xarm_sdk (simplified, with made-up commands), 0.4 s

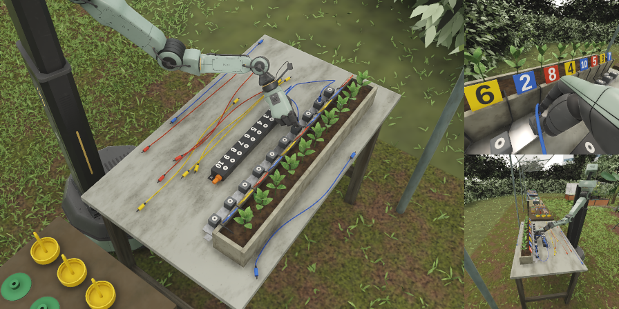R 609 -596 870, 44 -28 -85, -51 -86 1, 1, tips 19 42 148, 21 71 151, 8 54 76, -13 52 68. Base. Camera -341 -1541 2270, 36 52 -77, 83 -56 0
arm.set_servo_cartesian([609.0, -596.2, 870.2, 179.0, -31.2, -30.3])
arm.set_gripper_position(10)
arm.move_thumb(19.5, 42.2, 148.4)
arm.move_index(21.4, 71.0, 150.9)
arm.move_middle(8.2, 54.3, 75.8)
arm.move_ring(-13.4, 51.5, 67.7)
base.move(0.0, 0.0, 0.0)

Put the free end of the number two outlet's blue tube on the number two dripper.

arm.set_servo_cartesian([609.3, -596.4, 869.9, 179.0, -31.2, -30.3])
arm.set_gripper_position(50)
arm.move_thumb(20.4, 38.3, 148.5)
arm.move_index(20.4, 74.9, 150.7)
arm.move_middle(8.2, 54.3, 76.2)
arm.move_ring(-13.4, 51.5, 67.6)
base.move(-0.2, 0.0, 0.0)
